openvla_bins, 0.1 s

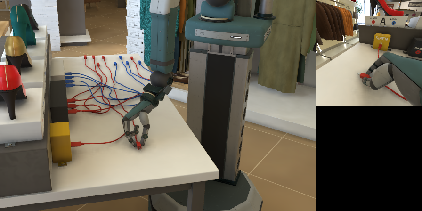R -64 117 1236, 15 96 -22, -96 10 -25, 2, tips 16 35 123, 16 60 124, 6 44 68. Base. Camera 628, 2 -91 -41

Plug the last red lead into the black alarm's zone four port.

126 117 128 128 132 128 0 128 130 127 128 127 128 128 128 127 128 128 128
